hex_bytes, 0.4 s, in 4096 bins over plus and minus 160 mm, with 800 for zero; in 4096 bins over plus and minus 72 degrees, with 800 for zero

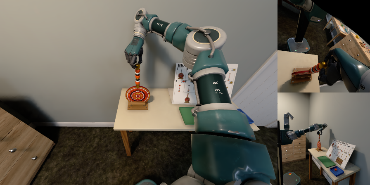R -10 242 471, 2 100 -2, -48 -1 -88, 11, tips 17 28 106, 18 65 107, 6 43 71, -10 40 63, -21 39 57. Base. Head -25 42. Camera 554, 0 67 74, 100 0 0

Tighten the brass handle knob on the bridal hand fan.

8157E780E8037FEBFEFFF7FB7EB80D7F08248208018017C58027FF7C780680D7E2800800800800800
